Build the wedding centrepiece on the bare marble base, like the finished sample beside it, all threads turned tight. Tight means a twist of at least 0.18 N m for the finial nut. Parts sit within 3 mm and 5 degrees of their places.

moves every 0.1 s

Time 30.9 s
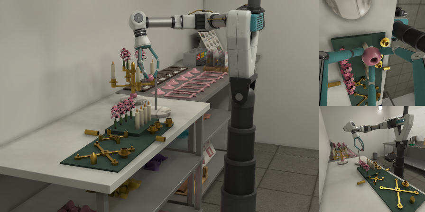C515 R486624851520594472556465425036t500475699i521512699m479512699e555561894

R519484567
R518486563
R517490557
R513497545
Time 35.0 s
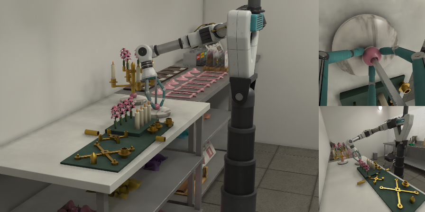C515 R493671878522594472556465425036t500476699i521512699m479512699e564578895

R500500499
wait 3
Rt500505499i493496498m508496498
Rt500500501i500500501m500500501
Rt500499500i501500500m499500500
Rt500498500i501501500m499501500
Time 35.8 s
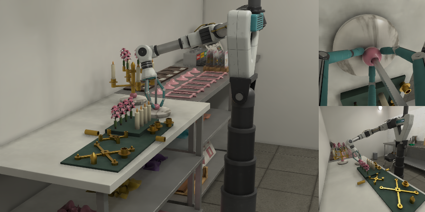C515 R493671878522594472556465425039t500475699i522514700m478513700e563578895

Rt500498499i501501499m499501499
Rt500497500i502501500m498501500
Rt500490500i507504500m493504500
Rt500487501i508504500m492504500
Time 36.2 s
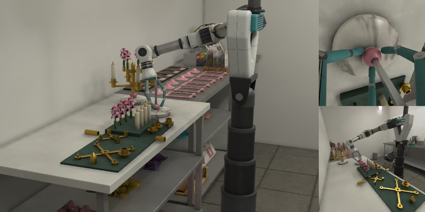C515 R493671878522594472556465425045t500473698i526515700m474515699e563578895

R501499499t500486501
Rt500487501m498501500
Rt500487501
Rt500488502
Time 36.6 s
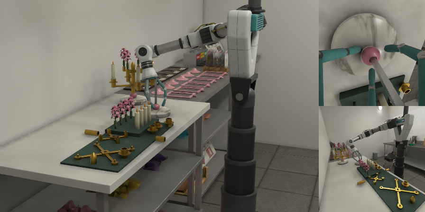C515 R493670878522594472556465425058t500466698i531518699m469518699e564578895

R500495500t500488502
R500483500t500488502
R500467500t500489502
R500450499t500500501e505476509
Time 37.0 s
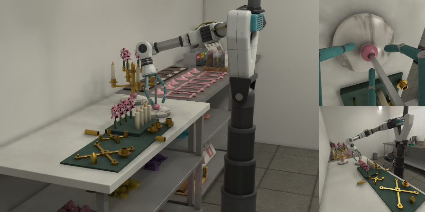C515 R493664878522594472556465425066t500454701i532518699m469518699e564576896

R501438498t500508499
R501432498t500509499
R501429496501499502500
R502428494503497507500
